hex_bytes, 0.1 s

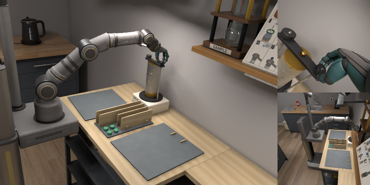R 171 495 1430, 16 98 12, 77 -20 60, 23, tips 7 20 104, 20 56 105, 4 57 105. Base. Camera 1663, 4 44 90, 100 -8 0

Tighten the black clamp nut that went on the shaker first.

8057F57FD7FF7D08EFE63800800800800800800800800800800800800
